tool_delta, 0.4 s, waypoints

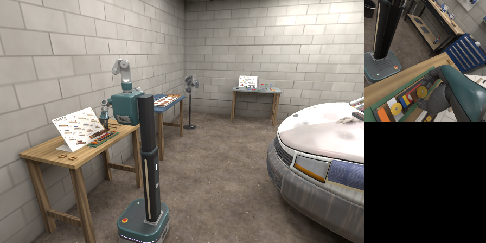R -715 655 1740, 0 100 -1, 15 -1 -99, 29, tips 15 25 124, 23 69 125, 6 70 126, -10 40 66, -22 39 59. Base. Camera 768, 0 33 94, 100 0 0

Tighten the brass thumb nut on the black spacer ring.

R499501500500501414499t500500500m500500500r500500500l500500500 B500500500
